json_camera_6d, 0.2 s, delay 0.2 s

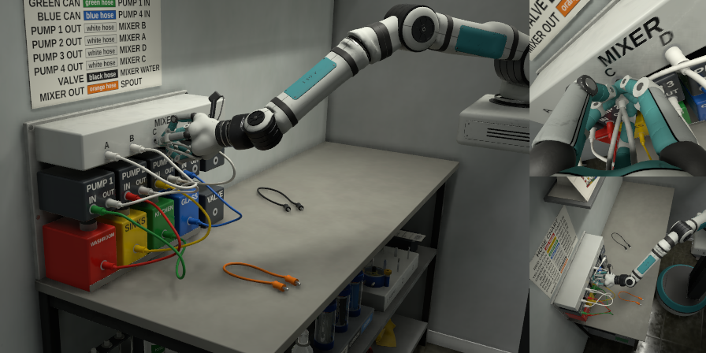R -229 -83 1426, -90 7 44, 17 96 20, 13, tips 0 -7 141, 9 -7 146, 15 2 142, 9 19 140, -10 1 144. Base. Camera 641, 3 -96 -29
{"arm": {"position": [-0.229, -0.083, 1.426], "rotation": [0.405, -0.259, 0.877, 0.174, 0.963, 0.203], "gripper": 0.013, "thumb": [0.000, -0.007, 0.141], "index": [0.009, -0.007, 0.146], "middle": [0.015, 0.002, 0.142], "ring": [0.009, 0.019, 0.140], "little": [-0.010, 0.001, 0.144]}, "base": [0.000, 0.000, 0.000]}

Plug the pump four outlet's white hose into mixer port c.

{"arm": {"position": [-0.222, -0.081, 1.423], "rotation": [0.407, -0.259, 0.876, 0.179, 0.963, 0.202], "gripper": 0.000, "thumb": [0.000, 0.004, 0.134], "index": [-0.018, 0.006, 0.123], "middle": [-0.008, -0.011, 0.125], "ring": [0.007, -0.009, 0.127], "little": [0.016, 0.005, 0.124]}, "base": [0.000, 0.000, -0.001]}
